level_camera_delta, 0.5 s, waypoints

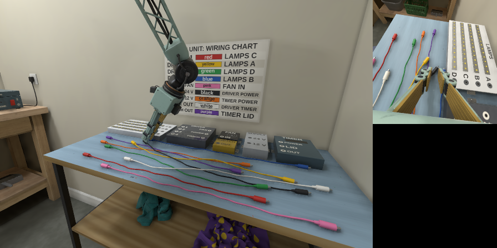R -170 274 727, -49 85 21, 38 0 92, 23. Camera 1155, 0 29 96, 100 0 0

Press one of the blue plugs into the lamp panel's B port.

R546486478507499519500
